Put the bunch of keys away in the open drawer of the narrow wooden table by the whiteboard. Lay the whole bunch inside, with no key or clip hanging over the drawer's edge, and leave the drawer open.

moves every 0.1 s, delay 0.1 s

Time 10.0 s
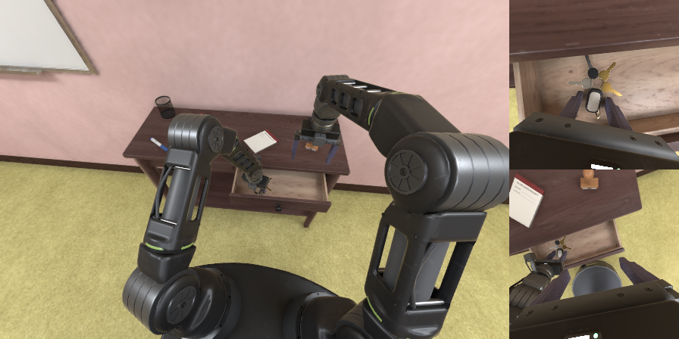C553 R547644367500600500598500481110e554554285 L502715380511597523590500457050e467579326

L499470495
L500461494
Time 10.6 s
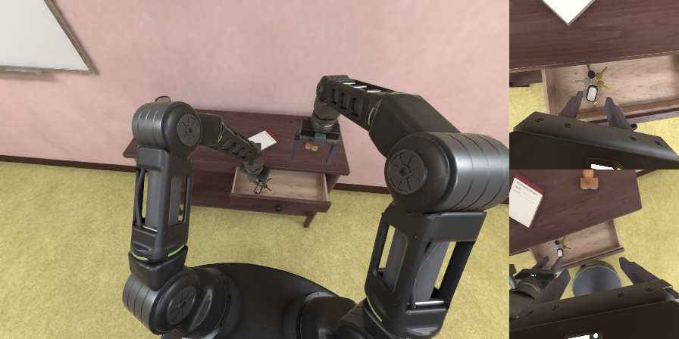C553 R547644367500600500598500481110e554554285 L502693377512596524590500457050e458564317

L499466495e487487485
L500477497e492493491
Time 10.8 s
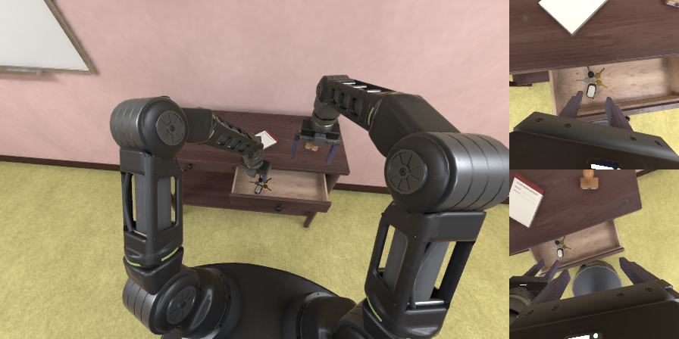C553 R547644367500600500598500481110e554554285 L502683376512596524590500456050e454560312

L500488498e496497496
L500495499e499499499
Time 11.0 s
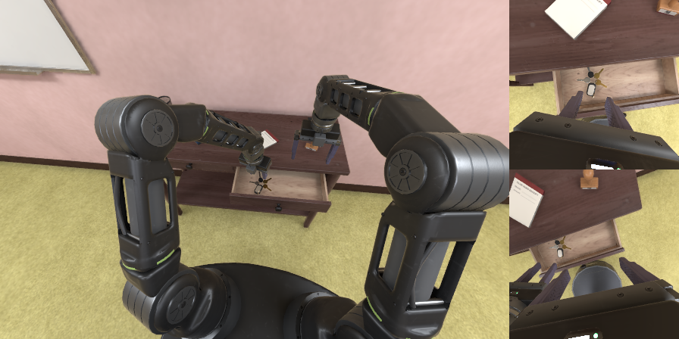C553 R547644367500600500598500481110e554554286 L502678375512596524590500457050e452558309

L500499499e500501501
hold
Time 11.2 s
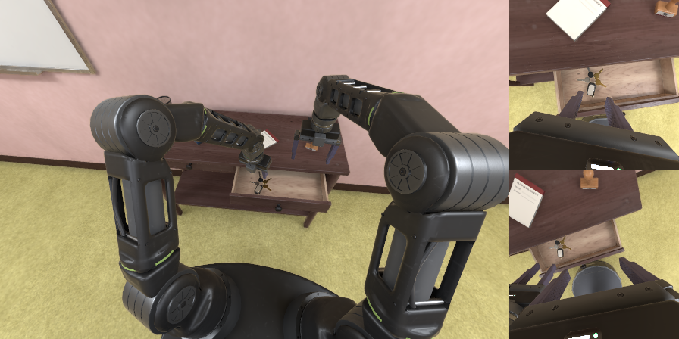C553 R547644367500600500598500481110e554554285 L502677375511597523590500457050e451557309

hold
hold
